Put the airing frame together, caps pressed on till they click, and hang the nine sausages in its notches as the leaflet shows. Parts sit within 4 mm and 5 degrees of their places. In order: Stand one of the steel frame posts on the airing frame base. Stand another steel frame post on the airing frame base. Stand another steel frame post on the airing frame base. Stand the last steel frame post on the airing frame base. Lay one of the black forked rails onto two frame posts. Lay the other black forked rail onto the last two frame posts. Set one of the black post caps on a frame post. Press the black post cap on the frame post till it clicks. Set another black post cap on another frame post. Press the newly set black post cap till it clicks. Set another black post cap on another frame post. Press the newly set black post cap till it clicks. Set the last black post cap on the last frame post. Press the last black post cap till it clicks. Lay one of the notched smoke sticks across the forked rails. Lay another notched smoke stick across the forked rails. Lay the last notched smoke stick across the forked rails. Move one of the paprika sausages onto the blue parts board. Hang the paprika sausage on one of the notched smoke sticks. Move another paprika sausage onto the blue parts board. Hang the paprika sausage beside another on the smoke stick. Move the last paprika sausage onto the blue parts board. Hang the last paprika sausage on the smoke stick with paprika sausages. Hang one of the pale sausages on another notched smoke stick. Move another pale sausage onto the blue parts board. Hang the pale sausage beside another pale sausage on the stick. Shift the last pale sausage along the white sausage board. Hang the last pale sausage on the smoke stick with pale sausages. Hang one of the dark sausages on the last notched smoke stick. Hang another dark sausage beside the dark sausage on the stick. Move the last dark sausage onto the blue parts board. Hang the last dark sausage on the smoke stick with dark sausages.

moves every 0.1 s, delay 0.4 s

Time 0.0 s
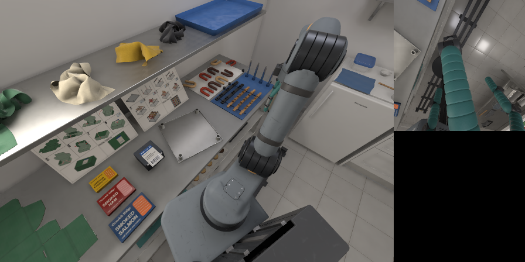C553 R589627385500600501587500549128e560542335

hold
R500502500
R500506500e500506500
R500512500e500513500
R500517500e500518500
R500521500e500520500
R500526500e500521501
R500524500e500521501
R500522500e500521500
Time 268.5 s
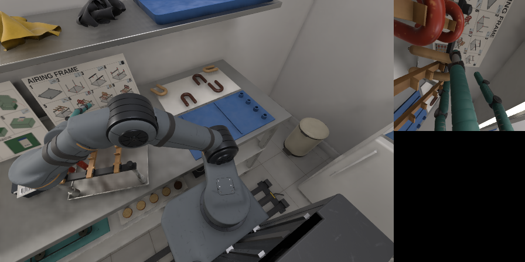C553 R398610352482543589411454504074e463558303

R500509500
R500506499
R500503499
hold
hold
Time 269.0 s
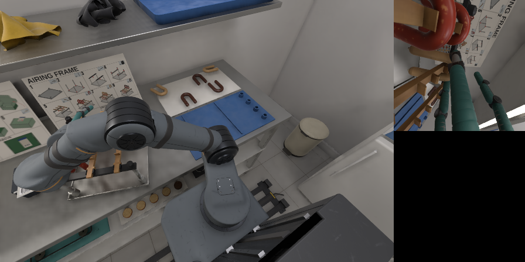C553 R398614352483542589411454505074e462560302

R500500501500500500510
R500500500500499501508
R500500500500500500500
R501499499
R501495496
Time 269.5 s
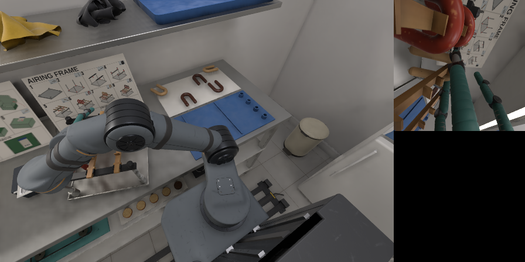C553 R397615352483542589411454504075e461561302

R503489493
R511482492e512492498
R521476495
R533473502
R543472507
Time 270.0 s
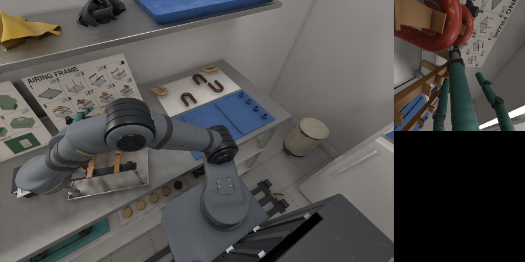C553 R398613350483542589411454504083e463559302

R546472510
R545474510
R536480509
R524486506
R512493503
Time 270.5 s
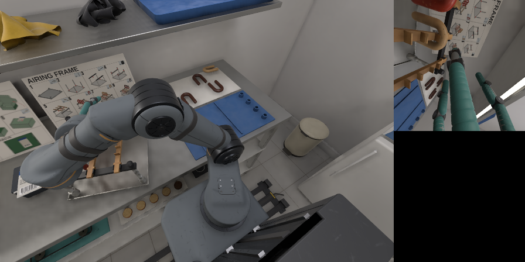C553 R417598351482542589411454503083e482547305

hold
hold
hold
R488505499
R475510496
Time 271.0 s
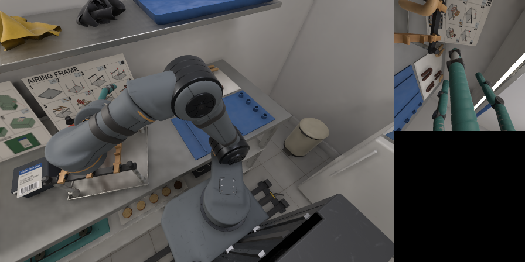C553 R428592354482542589411454504083e494542308

R461516493499500500500
R453520492e459521491
R453522493499499500500e458525491
R457523494
R468525496
